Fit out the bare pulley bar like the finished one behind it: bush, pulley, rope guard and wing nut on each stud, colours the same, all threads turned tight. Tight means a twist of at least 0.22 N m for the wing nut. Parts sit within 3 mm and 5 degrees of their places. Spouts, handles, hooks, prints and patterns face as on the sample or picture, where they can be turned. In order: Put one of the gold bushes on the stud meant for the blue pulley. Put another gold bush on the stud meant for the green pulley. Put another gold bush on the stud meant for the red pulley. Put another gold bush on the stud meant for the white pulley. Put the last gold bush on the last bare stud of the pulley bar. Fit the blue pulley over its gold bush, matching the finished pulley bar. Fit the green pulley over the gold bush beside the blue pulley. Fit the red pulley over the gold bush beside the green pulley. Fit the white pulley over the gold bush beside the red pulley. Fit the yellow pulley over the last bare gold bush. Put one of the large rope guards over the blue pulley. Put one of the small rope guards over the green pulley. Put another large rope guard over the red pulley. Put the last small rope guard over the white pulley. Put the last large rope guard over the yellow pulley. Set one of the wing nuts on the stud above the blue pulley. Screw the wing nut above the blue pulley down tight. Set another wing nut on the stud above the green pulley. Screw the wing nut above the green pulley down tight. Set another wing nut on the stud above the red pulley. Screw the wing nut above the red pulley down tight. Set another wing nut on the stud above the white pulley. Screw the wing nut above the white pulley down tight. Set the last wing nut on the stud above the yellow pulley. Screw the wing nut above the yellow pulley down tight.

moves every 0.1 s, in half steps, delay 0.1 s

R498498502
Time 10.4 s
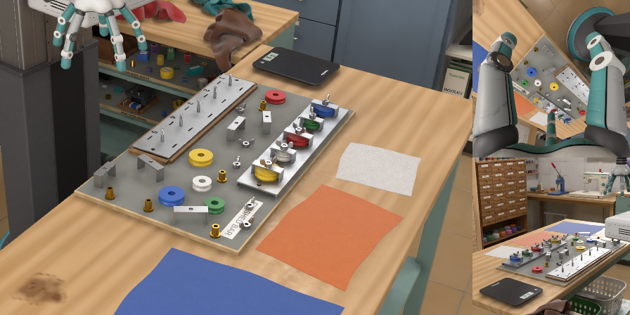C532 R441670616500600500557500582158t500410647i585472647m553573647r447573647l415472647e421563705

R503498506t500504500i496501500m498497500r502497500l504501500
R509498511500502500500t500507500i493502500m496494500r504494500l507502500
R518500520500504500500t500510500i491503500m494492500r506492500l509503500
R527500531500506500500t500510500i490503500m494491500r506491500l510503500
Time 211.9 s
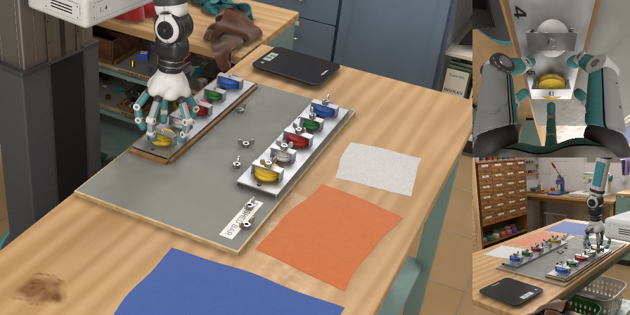C532 R473737656495599491516492402091t500446647i551484646m532543646r469543646l450484646e452580689

hold
R498488500
R500478500t500502500i498500500m499499500r501499500l501500500
R506464501t500505500i495501500m497496500r503496500l505501500
R519456504500502500500t500509500i492503500m495493500r505493500l508503500
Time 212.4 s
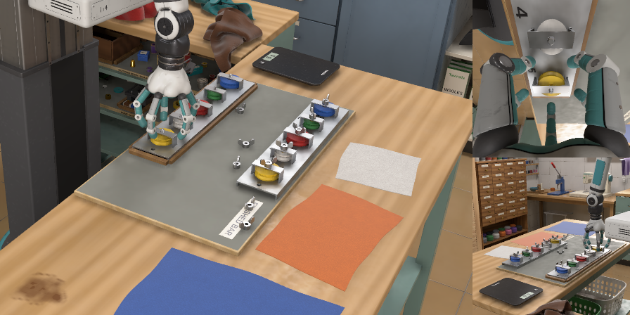C532 R473733656495599491516492402088t500448647i550484646m531542646r469542646l450484646e450577691

R543464507502502498500t500511500i490503500m493491500r507491500l511503500
R565478509504502498500t500511500i489504500m493491500r507491500l511504500
R578490512504504498500t500511500i489504500m493491500r507491500l511504500
R582494511504504498500t500511500i489504500m493491500r507491500l511504500
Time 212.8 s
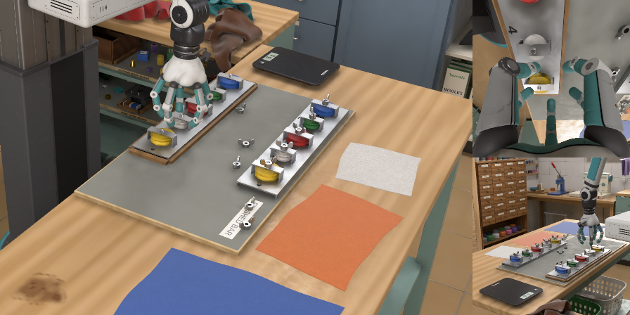C532 R486728658496600493514493401063t500461647i538488647m523532646r477532646l463488646e453576696

R582498511506504497500t500502500i495501500m497496500r503496500l504501500
R580498512t500508498i490503497m494491497r506491497l510503497
R580498512504502498500t500502500i499500500m500499500r500499500l501500500
R580500512504504496500t500504500i497501500m498498500r502497500l503501500
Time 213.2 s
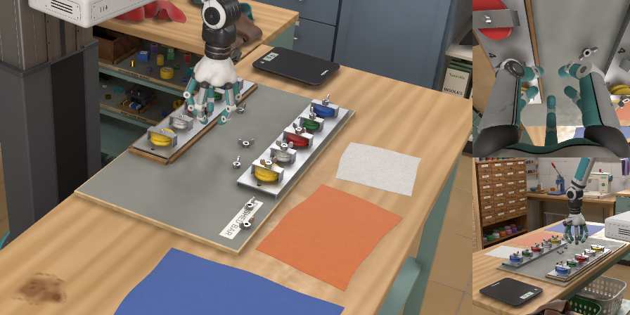C532 R504728660497600496512496401044t500469646i529491645m518524645r482524645l471491645e461580697

R578504512506504495500t500505498i493502498m496495498r504494498l506502498
R576510512t500515494i479507491m487483491r513483491l520507491
R561520510504502496500t500500501i500500501m500500501r500500501l500500501
R545528507t500501500i499501500m499499500r501499500l501500500
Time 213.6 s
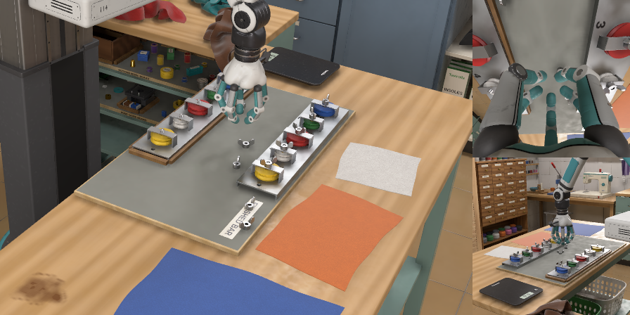C532 R520730663499600499510499400023t500479643i517494642m511515641r489515641l482494641e469586697

R523528504502502498500t500492503i511497505m506509505r493509505l490496505
R506522499t500496502
R498512498i505498502
hold
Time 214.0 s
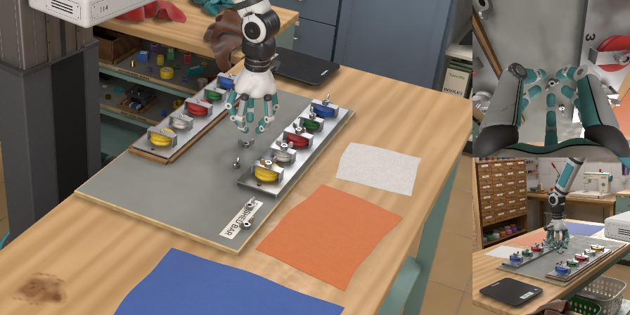C532 R523736663500600499509500400041t500471647i527491646m516523646r483523646l473491646e472590695

hold
hold
R489502487502498500500t500504499i497501500m499498500r502498500l502501500
R482508478502494500500t500506499i496501500m498497500r503497500l504502500
R484524480500492498500
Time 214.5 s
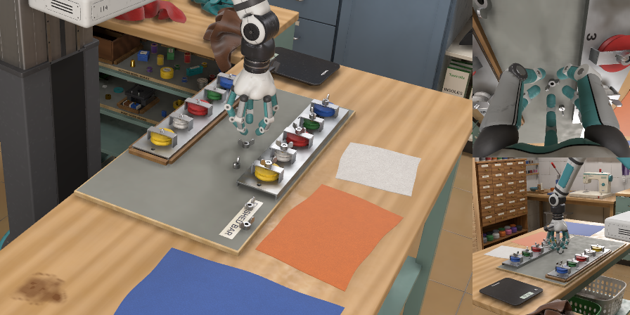C532 R522736662500600500510500400040t500472647i527491646m516523646r483523646l473491646e472591694

R491538489500494498500t500503500i496501500m498497500r502497500l504501500
R496540496500496500500t500502500i496501499m498497499r502497499l503501499
R498530498t500500501i499500500m500500501r500499500l500500501
R498514500t500501500i499500500m500499500r500499500l501500500
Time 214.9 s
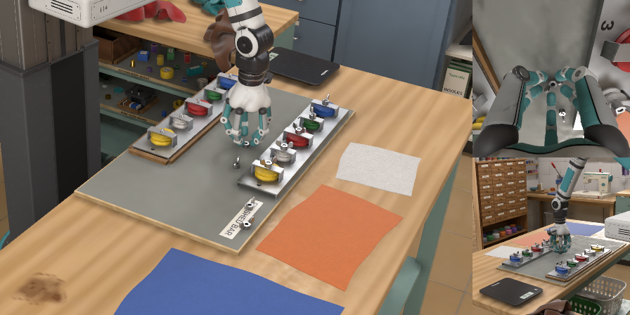C532 R521744660500600500514500401031t500477646i522493646m514520646r486519646l477493646e475596691

Rt500504498i494502498m497495498r503495498l506502498
Rt500501500i500500501m500499500r500500501l501500500
Rt500504501i497501501m498497501r502498501l503501501
Rt500506501i496502501m497496501r503496501l505502501
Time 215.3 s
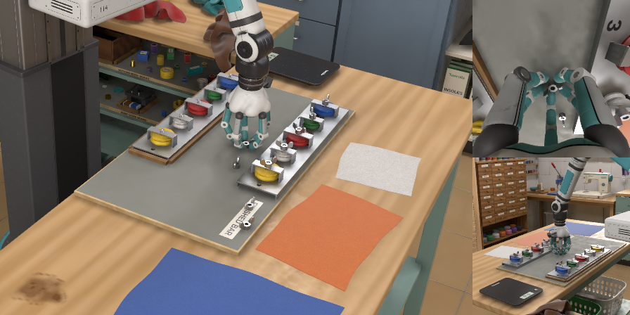C532 R521745660500600500514500401027t500479646i520493646m513518646r487517646l480493646e475596691

Rt500509500i492503500m494493500r506493500l509503500
Rt500506500i495502500m497496500r503496500l505502500
Rt500504500i495502500m500500499r500500499l505502500
Rt500502499i496502498m497496498r503496498l504502498
